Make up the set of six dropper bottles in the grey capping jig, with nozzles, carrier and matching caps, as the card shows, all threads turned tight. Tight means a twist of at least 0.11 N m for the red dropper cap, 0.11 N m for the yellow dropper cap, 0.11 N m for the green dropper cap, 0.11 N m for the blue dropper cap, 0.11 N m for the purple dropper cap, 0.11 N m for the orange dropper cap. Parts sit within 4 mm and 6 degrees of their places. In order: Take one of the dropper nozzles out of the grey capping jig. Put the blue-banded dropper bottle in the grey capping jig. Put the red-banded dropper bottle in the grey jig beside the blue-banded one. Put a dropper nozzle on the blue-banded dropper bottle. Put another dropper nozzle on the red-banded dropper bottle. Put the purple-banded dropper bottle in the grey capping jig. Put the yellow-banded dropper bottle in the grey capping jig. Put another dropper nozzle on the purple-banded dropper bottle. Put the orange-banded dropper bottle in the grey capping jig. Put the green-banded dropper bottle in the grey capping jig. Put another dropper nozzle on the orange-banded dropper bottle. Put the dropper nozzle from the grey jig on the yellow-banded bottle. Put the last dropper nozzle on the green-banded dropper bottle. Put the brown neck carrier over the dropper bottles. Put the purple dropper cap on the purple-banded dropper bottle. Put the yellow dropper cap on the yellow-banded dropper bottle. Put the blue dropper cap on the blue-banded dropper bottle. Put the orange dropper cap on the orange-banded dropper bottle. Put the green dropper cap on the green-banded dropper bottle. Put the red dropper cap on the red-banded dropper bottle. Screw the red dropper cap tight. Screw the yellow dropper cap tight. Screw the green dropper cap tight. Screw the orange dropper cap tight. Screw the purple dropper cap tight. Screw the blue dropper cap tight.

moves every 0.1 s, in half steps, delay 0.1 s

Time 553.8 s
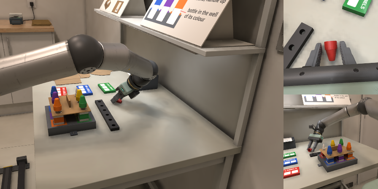C523 R478611500443573537556500583038e466537406

R500500500500500500497
hold
R500500500500500500497
hold
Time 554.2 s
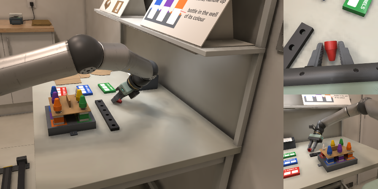C523 R477611500443573537555500583029e466537406

R500500500500500500497
hold
R500500500500500500497
hold
